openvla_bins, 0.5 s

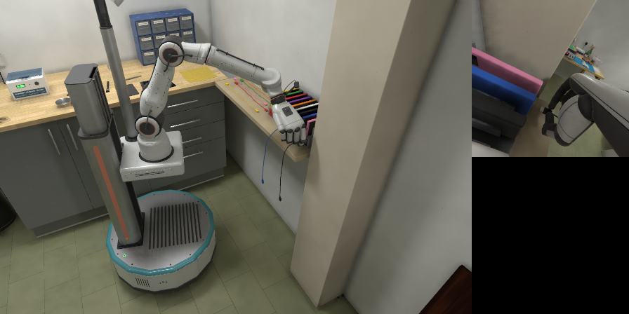R 260 -60 1366, 18 75 63, 38 54 -75, 1, tips 24 50 155, 26 81 157, 9 63 89, -14 62 79, -31 59 73. Base. Camera 1728, -1 -79 -61

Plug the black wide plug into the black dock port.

128 128 128 128 128 128 0 128 128 128 128 128 128 128 128 128 128 128 128 128 128 128 128 128 128
